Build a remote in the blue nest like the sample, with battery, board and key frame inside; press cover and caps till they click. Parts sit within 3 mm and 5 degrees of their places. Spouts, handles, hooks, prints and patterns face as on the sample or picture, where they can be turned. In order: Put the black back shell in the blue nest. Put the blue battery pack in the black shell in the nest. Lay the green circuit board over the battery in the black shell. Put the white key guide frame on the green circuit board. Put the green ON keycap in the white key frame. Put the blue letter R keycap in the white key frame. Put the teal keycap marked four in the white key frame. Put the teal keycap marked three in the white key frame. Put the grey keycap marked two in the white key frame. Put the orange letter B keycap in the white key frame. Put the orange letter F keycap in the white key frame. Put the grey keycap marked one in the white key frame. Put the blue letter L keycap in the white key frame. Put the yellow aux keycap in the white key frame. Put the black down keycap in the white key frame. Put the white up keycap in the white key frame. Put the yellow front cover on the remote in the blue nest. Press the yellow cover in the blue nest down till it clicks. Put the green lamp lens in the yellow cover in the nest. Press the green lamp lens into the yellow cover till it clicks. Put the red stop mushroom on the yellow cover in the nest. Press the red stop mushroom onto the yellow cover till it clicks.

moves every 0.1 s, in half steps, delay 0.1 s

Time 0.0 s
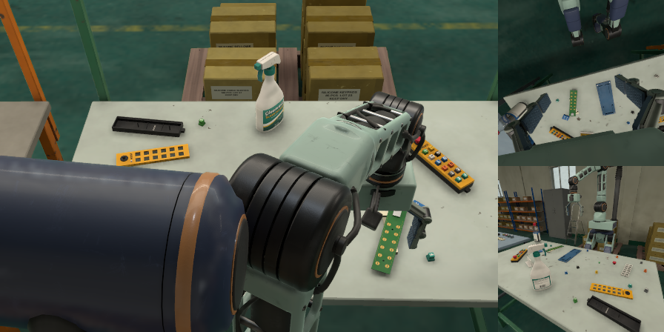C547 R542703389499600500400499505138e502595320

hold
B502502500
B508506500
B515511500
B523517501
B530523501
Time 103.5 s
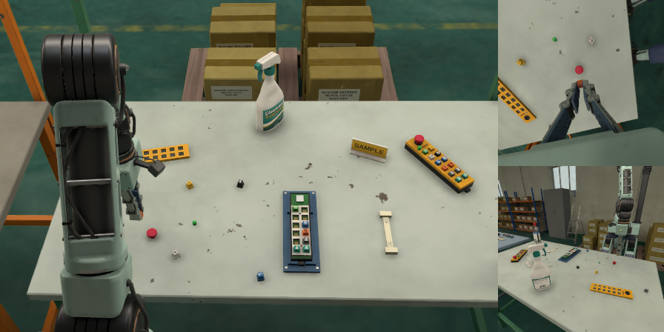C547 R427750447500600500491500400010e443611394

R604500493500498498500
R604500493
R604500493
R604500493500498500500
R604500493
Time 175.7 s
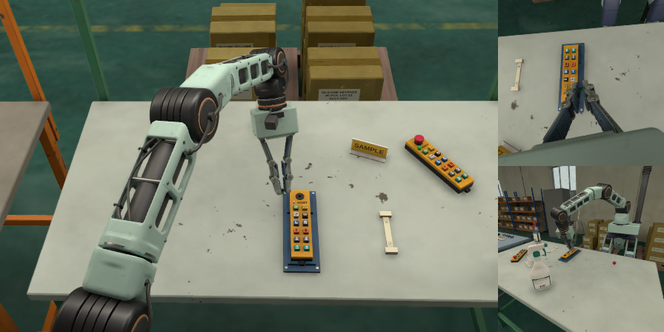C547 R512751463510585449402499479009e467659425

R525536504
R508528501
R500516502
R498508502
hold
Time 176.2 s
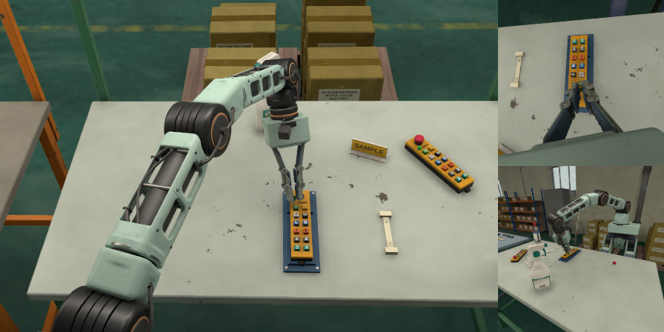C547 R517758464511586450402499478009e471668426

R500500500
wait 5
R500502500
R500504500
R500508500498498500500
R500510500
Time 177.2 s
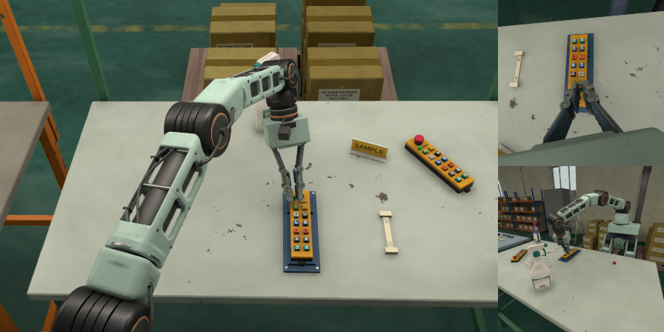C547 R517759464511586450402499478009e471668426

R500508498
R500506498
R500504500
R500504500500500500508
R500502500
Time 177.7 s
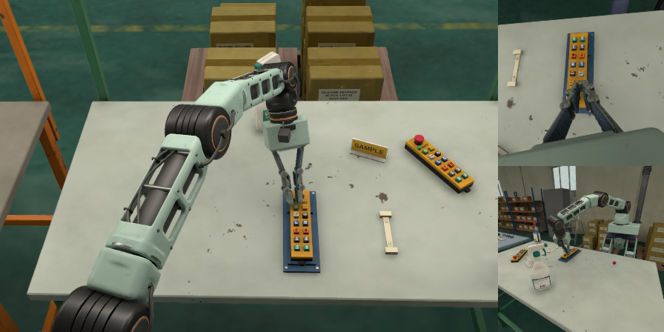C547 R517761464511585449403499477009e471670426

hold
hold
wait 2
R500490500
R500480500504500499500
R500484500521500503500
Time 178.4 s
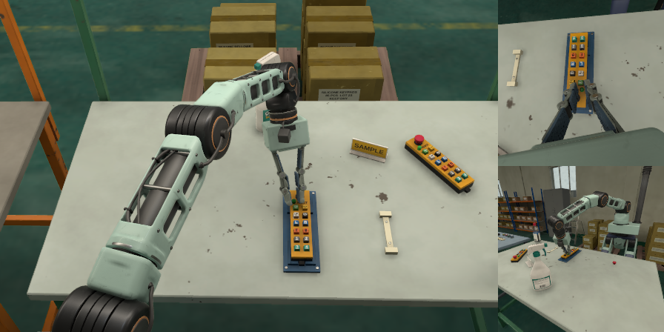C547 R517760464511585449403499477017e471670426

R500496500538500509500
R500500498544500512500
R500500498546500511500
R498500498546500511500
R500500498544500512483e526430442
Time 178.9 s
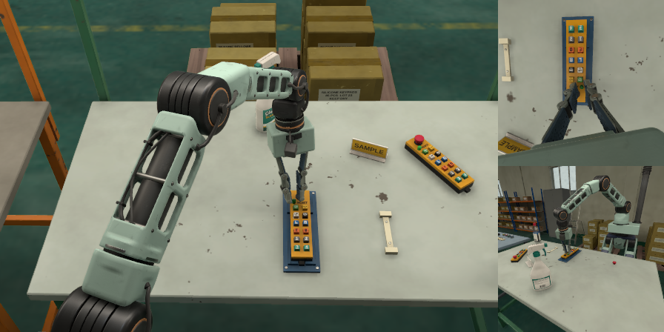C547 R517759464505598478403500477017e473644416

R500500500527500506500
hold
hold
R502502500
R502506498
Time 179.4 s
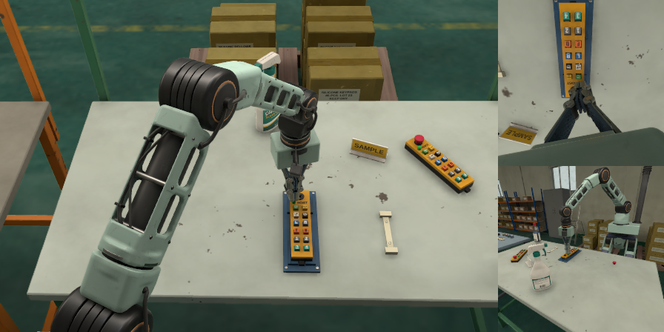C547 R517759464500600499403500477000e476634408

R500510498
R500510500
R500506500
R500504500
hold
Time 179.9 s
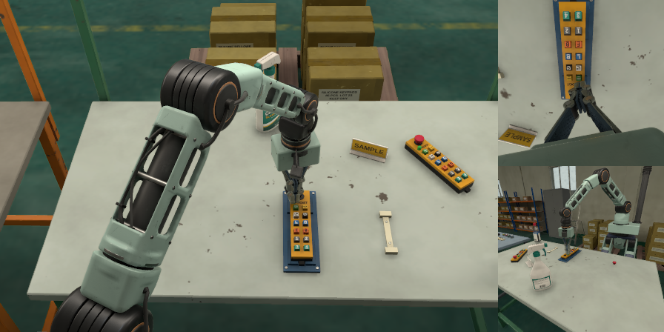C547 R517760463500600499403500477000e477635408

hold
R500512500
R500520500
R500526500
R500534500
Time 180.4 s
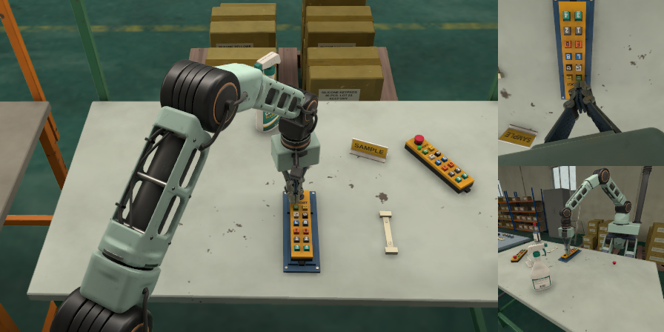C547 R517760464500600499403500477000e477635408

R500536500
R500540500
hold
R500538500
R500524500
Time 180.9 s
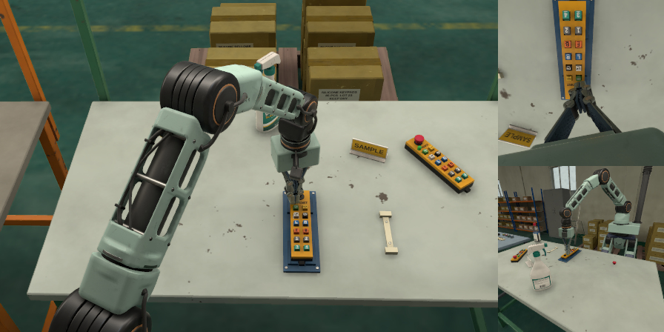C547 R517761463500600500403500477000e477636409

R500512500
R500506500
R500502500
hold
hold
R500482500
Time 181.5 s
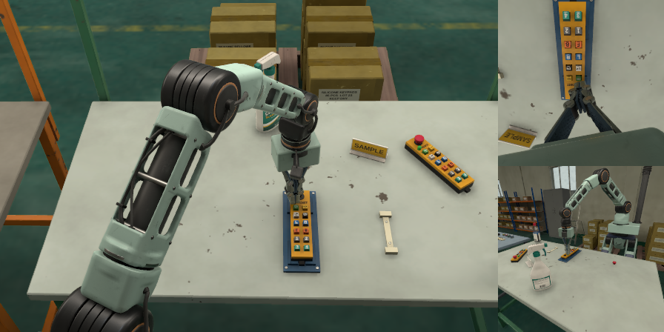C547 R517760463500600499403500477000e477635408

R496462501500500500536
R473448496
R446452490
R423466485
R410486481
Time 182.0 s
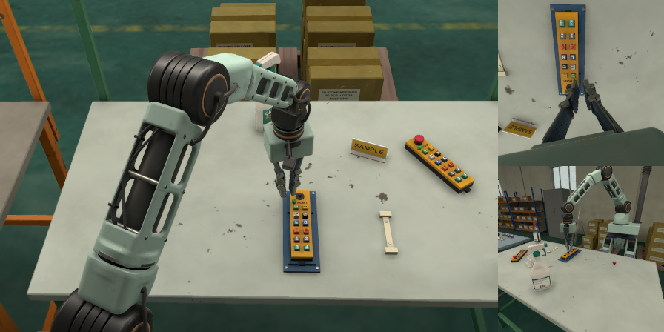C547 R513752463500600499403500477013e472628404

R406498481
R402500482
R402500482500502502500
R404500480
R406500479
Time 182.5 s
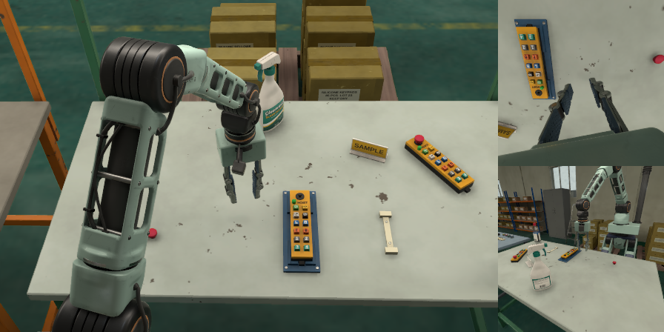C547 R485749458500600500402500478042e459618400

R404500482
R406500481
R406502481
R406500481
R404502482
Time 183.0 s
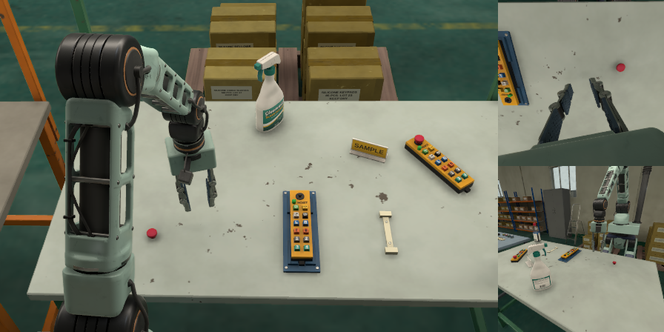C547 R460749452500600500402500478042e446613396

R406508481
R411518483
R431538486
R452556491500502502500
R477552497
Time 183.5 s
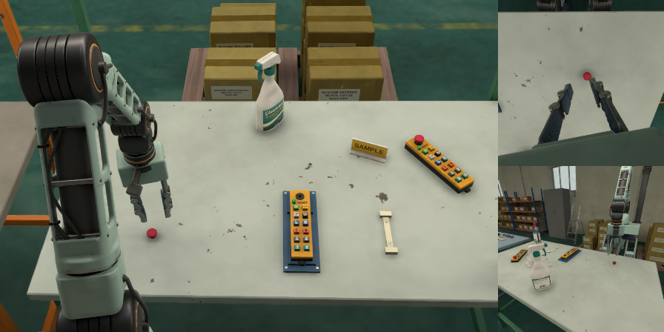C547 R437752448500600500402500478042e435613395

R492540497
R498522498
R500512500
hold
hold
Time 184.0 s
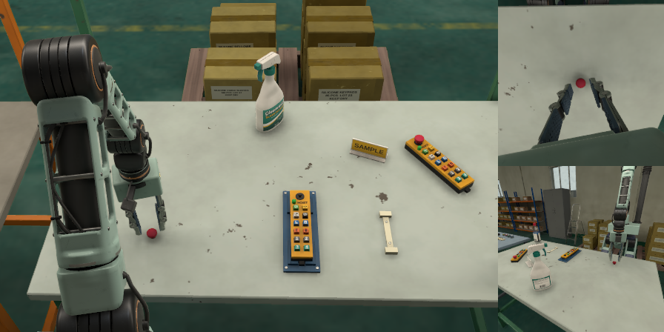C547 R433763447500600500402500479042e433617401

hold
hold
hold
R500510500
R500522502500500498500
R500524502
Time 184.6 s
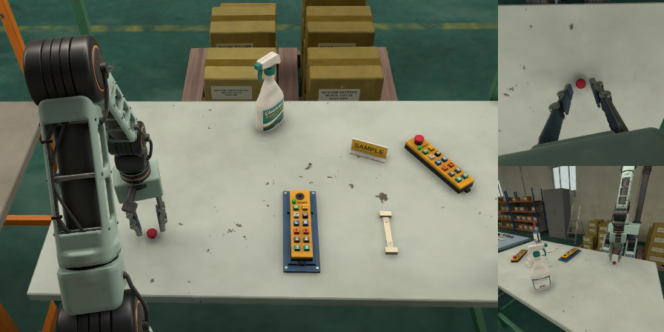C547 R433764447500600500402500479042e434618402

R500520500
R502512500
hold
hold
R500500500500500500478
hold
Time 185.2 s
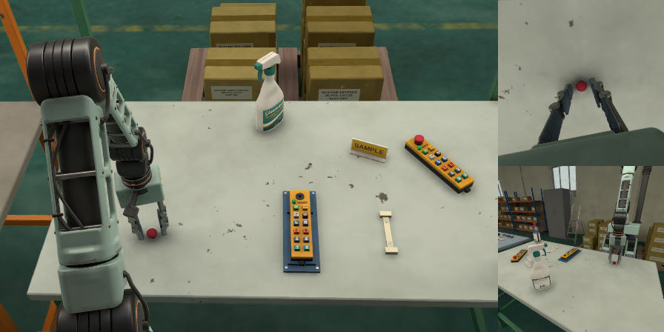C547 R433768447501600500402501479042e433621405

hold
hold
hold
hold
hold
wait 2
